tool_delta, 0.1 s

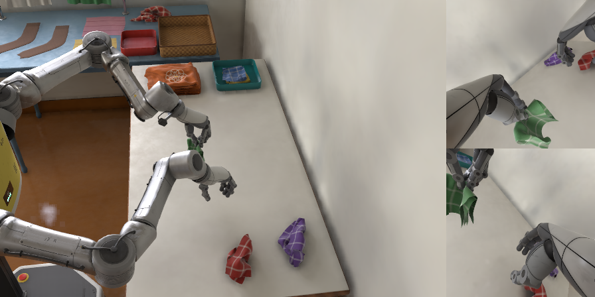R -4 1122 1003, 0 100 1, 84 0 54, 44, tips 14 21 134, 25 80 135, 6 80 135, -11 81 131. L -64 1083 1207, 7 100 1, -100 7 -3, 0, tips 17 -42 136, 23 -56 136, 7 -55 135, -11 -52 132. Base. Camera 1288, 1 68 74, 100 -2 0

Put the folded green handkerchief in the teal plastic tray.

R502502501500500500500t500499500i501500500m500500500r500500500 L498499501500500500501t504472488i498517493m500506497r500500500 B504520500
